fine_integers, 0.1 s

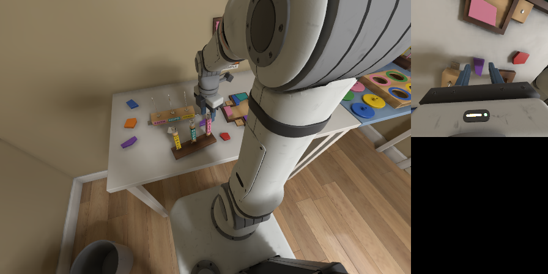R 412 -17 42, 0 0 -100, -93 -36 0, 42. Camera -8 128 527, 54 -18 -82, -31 -95 0
41241,-1694,4209,-25865,17741,5,4216

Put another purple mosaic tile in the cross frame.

41232,-1696,2912,-25958,17617,17,4216
